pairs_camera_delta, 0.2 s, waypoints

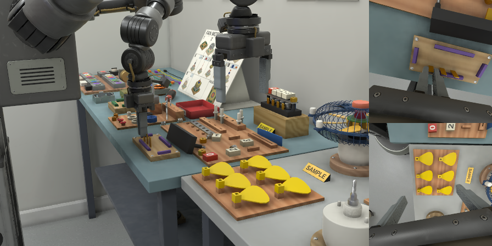R 122 -65 920, 3 96 29, 81 -19 55, 110. L -121 24 1277, 3 96 28, 37 25 -89, 11. Base. Camera 1274, -3 -96 -28

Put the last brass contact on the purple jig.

R: position x=+0 y=+0 z=+0 | L: position x=+0 y=+0 z=+0 rotation rx=+0.0 ry=+0.2 rz=+0.1 grip=+15 | base forward=+0 left=+0 turn_left=+0.0
